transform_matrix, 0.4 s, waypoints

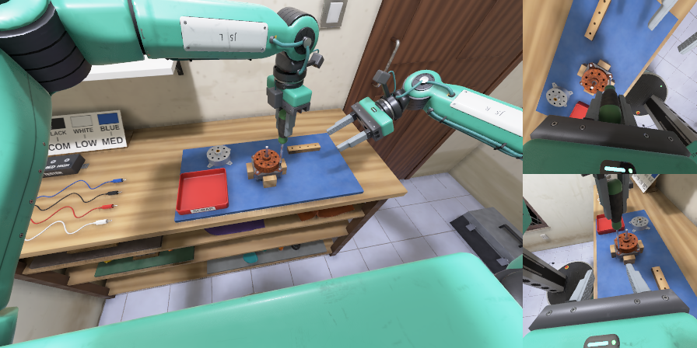R 506 -295 202, 0 82 -58, 100 0 0, 60. L 538 -150 234, 1 -1 -100, -94 -35 0, 29. Base. Head -10 50. Camera 131 -16 548, 63 -11 -77, -17 -98 0
right matrix: -0.005 1.000 0.001 0.506 0.578 0.002 0.816 -0.295 0.816 0.005 -0.578 0.202; gripper: 0.060
left matrix: 0.352 -0.936 0.006 0.538 -0.936 -0.352 -0.011 -0.150 0.013 -0.002 -1.000 0.234; gripper: 0.029
base: 0.000 0.000 0.000
head: -0.175 0.871

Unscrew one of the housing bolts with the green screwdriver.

right matrix: -0.006 1.000 0.001 0.506 0.578 0.003 0.816 -0.294 0.816 0.005 -0.578 0.202
left matrix: -0.588 -0.809 -0.006 0.537 -0.809 0.588 -0.010 -0.150 0.011 -0.001 -1.000 0.233; gripper: 0.000
